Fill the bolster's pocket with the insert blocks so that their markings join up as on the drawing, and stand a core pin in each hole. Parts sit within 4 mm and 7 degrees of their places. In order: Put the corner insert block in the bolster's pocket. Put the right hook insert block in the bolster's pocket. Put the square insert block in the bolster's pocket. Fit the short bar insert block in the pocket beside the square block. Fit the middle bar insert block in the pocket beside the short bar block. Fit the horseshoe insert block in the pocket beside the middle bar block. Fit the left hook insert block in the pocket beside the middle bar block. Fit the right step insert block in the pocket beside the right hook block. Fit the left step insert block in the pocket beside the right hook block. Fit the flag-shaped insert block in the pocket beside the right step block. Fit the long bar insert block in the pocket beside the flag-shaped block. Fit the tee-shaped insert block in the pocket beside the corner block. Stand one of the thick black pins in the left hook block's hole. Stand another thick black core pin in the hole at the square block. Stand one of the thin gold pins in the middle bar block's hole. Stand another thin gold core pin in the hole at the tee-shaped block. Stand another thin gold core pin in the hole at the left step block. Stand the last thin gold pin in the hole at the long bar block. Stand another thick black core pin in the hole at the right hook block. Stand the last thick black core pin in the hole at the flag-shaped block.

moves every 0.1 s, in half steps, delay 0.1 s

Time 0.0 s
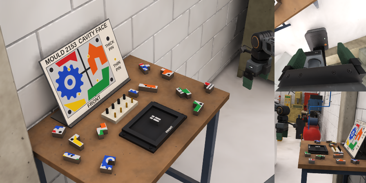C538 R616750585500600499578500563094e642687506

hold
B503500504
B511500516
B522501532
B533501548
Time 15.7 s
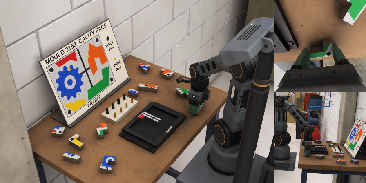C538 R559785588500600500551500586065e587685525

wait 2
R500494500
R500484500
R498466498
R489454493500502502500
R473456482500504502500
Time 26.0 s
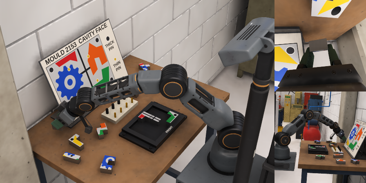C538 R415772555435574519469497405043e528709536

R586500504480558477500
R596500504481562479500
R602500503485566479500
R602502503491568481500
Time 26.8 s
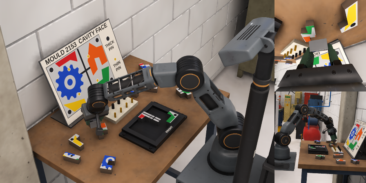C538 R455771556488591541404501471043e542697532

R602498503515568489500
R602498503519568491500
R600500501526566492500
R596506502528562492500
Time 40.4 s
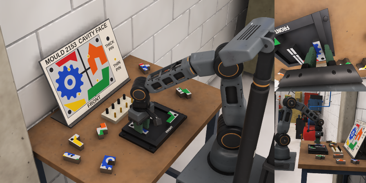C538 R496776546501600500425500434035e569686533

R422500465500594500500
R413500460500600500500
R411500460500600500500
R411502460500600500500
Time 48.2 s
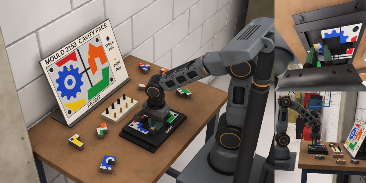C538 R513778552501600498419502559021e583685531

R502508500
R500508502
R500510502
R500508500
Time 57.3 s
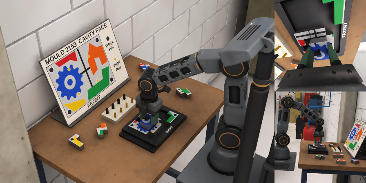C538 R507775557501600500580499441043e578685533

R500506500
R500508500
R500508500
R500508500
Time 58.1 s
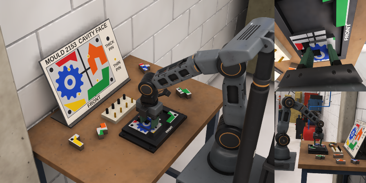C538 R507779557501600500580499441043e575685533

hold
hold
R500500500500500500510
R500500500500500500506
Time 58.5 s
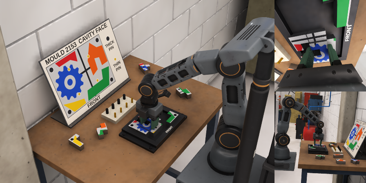C538 R507780557501600500580499441043e575686533

hold
hold
hold
hold
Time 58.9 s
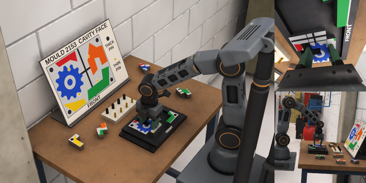C538 R507780557501600500580499441049e575686533

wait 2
R500492500
R498486498500500500531
R484486495
R465492488
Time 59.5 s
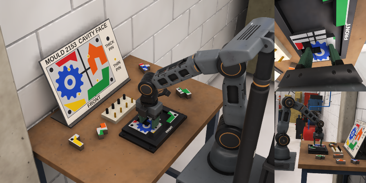C538 R506778557501600500580499441049e576685533

R437496480
R412500472500502500500
R392500467
R381500464
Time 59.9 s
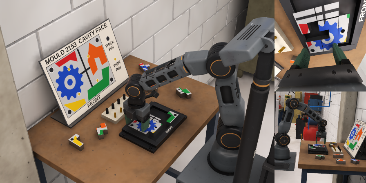C538 R488777551501600500580499440078e562688535

R379500462
R377500460500502502500
R377500462
R377500462
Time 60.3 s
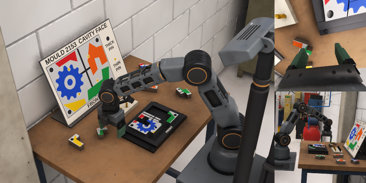C538 R463777543501600500579499439080e542697535

R379502462
R383504464500502502500
R398512469
R414518476
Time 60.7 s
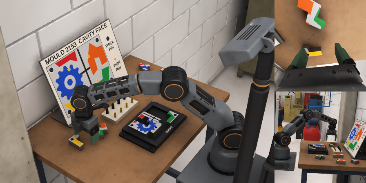C538 R442778537501600500579500438080e527709533

R445516484
R471510492
hold
hold
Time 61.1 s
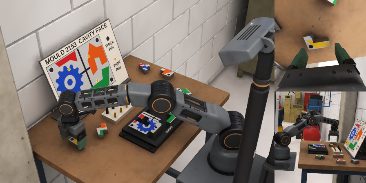C538 R432781534501600500579500438080e516724532

R500500500
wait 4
R498508502
R498516504
R498522504
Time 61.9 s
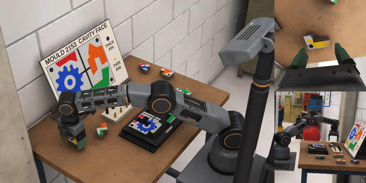C538 R432782534500600500579500438080e516724532

R500520504498502500492
R500514502
R500508502500500500500
hold
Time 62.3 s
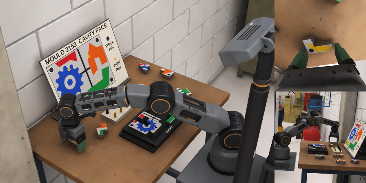C538 R432785534500600500578500438072e516725532

hold
R500500500500500500482
hold
hold
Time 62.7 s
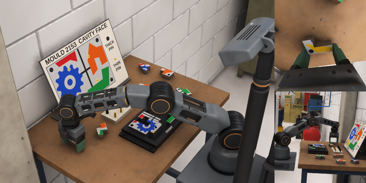C538 R432786534500600500578500438065e516725532

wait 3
R500492500
R500480500
R502458500500498500500
R508444501500494502500
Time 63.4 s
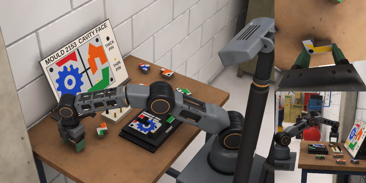C538 R432784534501600500579499438065e516724532

R530446504500480500500
R557462506500466500500
R585478508500452500500
R605492509502442500500
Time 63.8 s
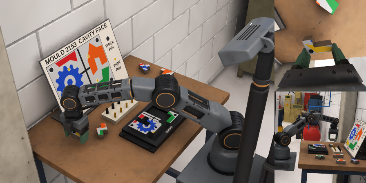C538 R439775535500600499588500453065e526710533

R623496512502436498500
R629496511502434498500
R633498513500434498500
R633498513500434498500
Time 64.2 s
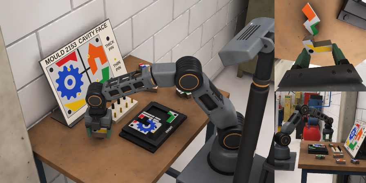C538 R465774537500600500600500498065e548694533

R631498513500436498500
R631498511502434500500
R629498511502434500500
R627498512502434498500
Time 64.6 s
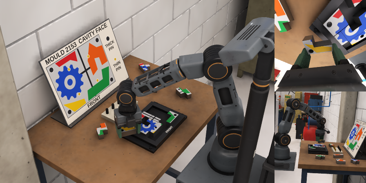C538 R493774540499600500590501544065e572686532

R613498510500440498500
R593498510500446498500
R561496508500460498500
R530496504502478498500
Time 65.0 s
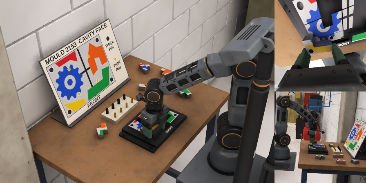C538 R513774542500600499567501574065e588685530

R510496501500490500500
hold
hold
hold
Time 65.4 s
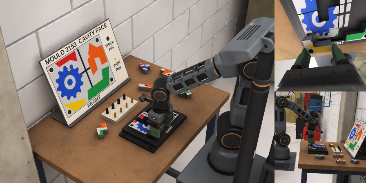C538 R517774542501600499559500581065e591685529

R500498500
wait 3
R498500502
R498504502
R498506502
R500508502
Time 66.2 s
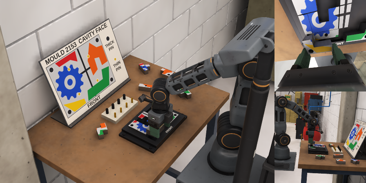C538 R517775542501600499559500581065e590685529

R500510502
R500510502
R498508502
R498508504
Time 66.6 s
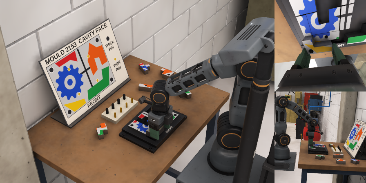C538 R517777543501600499559500581065e589685529

R500508502
R500508500
R500510498
R500510496
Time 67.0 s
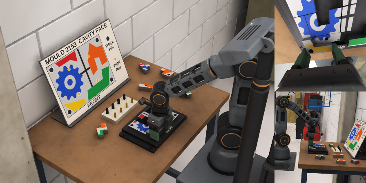C538 R517780543501600499559500581065e587685530

R500508496
R502506498
R500506498
R500506500500500500510
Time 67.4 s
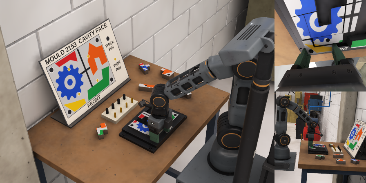C538 R517782542501600499559500581065e586685530

R500502500500500500506
hold
hold
hold
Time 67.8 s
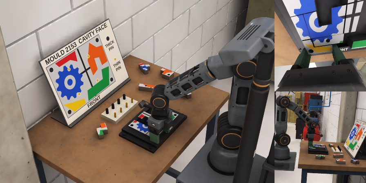C538 R517782542501600499559500581070e586685530

hold
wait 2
R500492500
R500482500
R498464500
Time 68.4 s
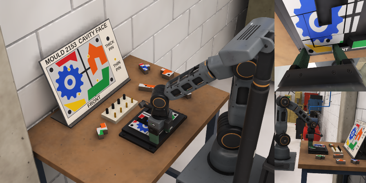C538 R517782542501600499559500581071e587685530

R494452502500504500487
R476456506500510500500
R455470511500516500500
R427484519500522500500
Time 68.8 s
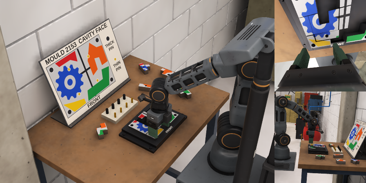C538 R514773543500600499562500578063e587685530

R407494524500528500500
R395500525500530500500
R388500528500532500500
R388502528500530502500
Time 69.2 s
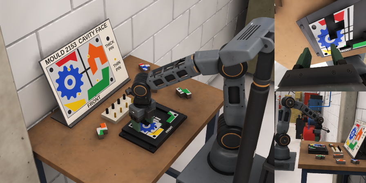C538 R497771547501600499575500566058e573686533

R388506528500530502500
R392518527502530502500
R392532527502532502500
R405540522500528502500
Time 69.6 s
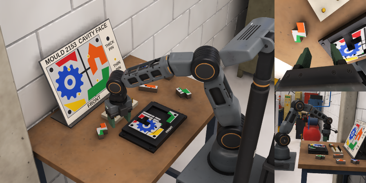C538 R471774554501600500589499546058e546695538

R425538517500524502500
R453524511500516502500
R476510506500510502500
R492500503
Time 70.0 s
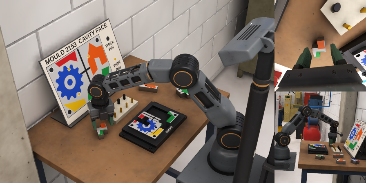C538 R457780557501600500595500532058e536702541

hold
hold
R500500500
hold
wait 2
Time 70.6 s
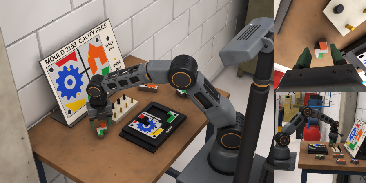C538 R457780557500600500595500530058e536703541

R500506500
R500512500
R500516502
R500514502
R500514502
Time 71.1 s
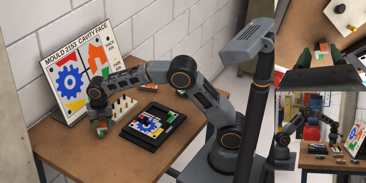C538 R457783558500600500595500530058e535703541

R500514500500498500492
R500512500
R500508500
hold
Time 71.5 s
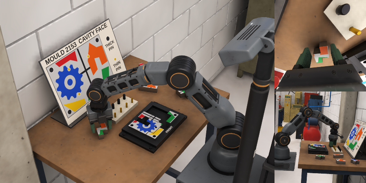C538 R457785558500600500595500531058e534704541

hold
R500498500500500500482
hold
hold
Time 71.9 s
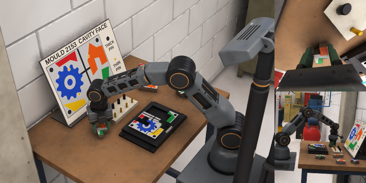C538 R457786558500600500595500531043e534704541

hold
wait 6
R500490500
R502478500
R504458502
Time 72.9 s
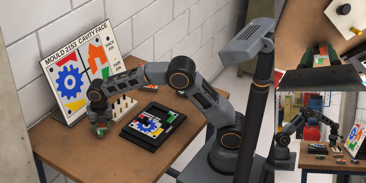C538 R457784558500600500595500531043e535703541

R508446503500498500500
R527448508500490500500
R549464515500484500500
R578480523500478498500
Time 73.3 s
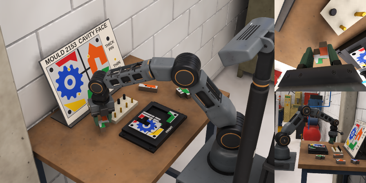C538 R461775559500600500593500536043e538700541

R598492530500474498500
R611496535500470498500
R617498534500470500500
R619498534500470498500
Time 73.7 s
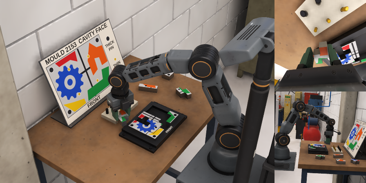C538 R484774566500600500583500555043e558690540

R617498534500470498500
R617498536500470498500
R615498534500470498500
R600498529500472498500
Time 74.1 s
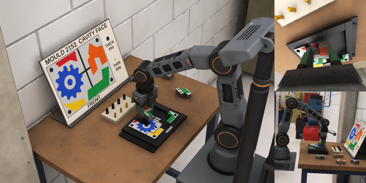C538 R508774573500600500569500572043e575686536

R582498525500476498500
R551498517500484498500
R527498508500490498500
R510498503
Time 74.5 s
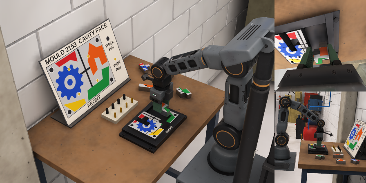C538 R520774577500600500559500580043e581685532

hold
hold
R498498500
hold
hold
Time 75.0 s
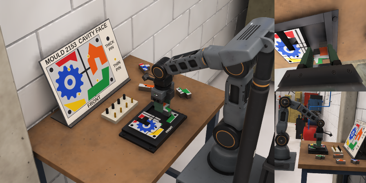C538 R521774577501600500559500581043e581685532

hold
R500500500
R498502500
R498506500
R498508500
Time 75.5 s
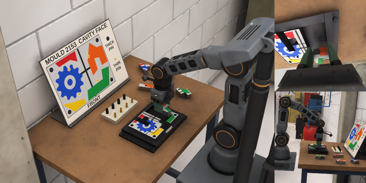C538 R520775577501600500559500581043e581685532

R500508500
R500508500
R502508500
R502510500
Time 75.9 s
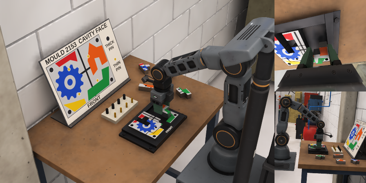C538 R520777577501600500559500581043e580685533

R502510500
R500510500
R500508500
R502508502
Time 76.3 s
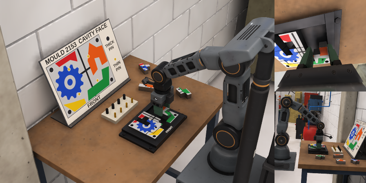C538 R520779577501600500559500581043e579685534

R502508502
R502508502
R502508502
hold
